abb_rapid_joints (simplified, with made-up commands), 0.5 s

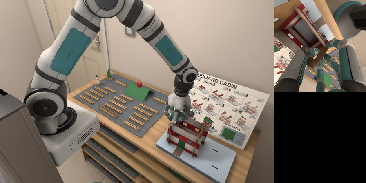R joints 39 31 109 3 43 -127, 448 -308 973, -2 6 -100, 8 100 5, 20, tips 0 -17 147, 41 -13 147, 11 15 147, -11 15 147, -41 -13 147. Torso joints 760. Base. Camera -161 -499 1577, 67 45 -59, 55 -84 -1
MoveAbsJ [39.5,31.1,108.8,2.9,42.8,-127.0], v10, fine, tool0;
g_MoveTo 20.0;
Set_thumb [0.0,-16.8,146.6];
Set_index [40.7,-13.3,146.6];
Set_middle [10.9,14.9,146.6];
Set_ring [-10.8,15.3,146.7];
Set_little [-40.7,-13.3,146.6];
Set_torso [759.7];
Set_base [0.0,0.0,0.0];

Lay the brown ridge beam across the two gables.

MoveAbsJ [39.3,26.8,108.8,2.7,47.1,-126.5], v80, fine, tool0;
g_MoveTo 19.4;
Set_thumb [0.0,-17.1,146.1];
Set_index [40.4,-13.3,146.5];
Set_middle [10.6,15.4,146.8];
Set_ring [-10.6,15.3,146.6];
Set_little [-40.4,-13.3,146.5];
Set_base [-0.2,0.0,0.0];
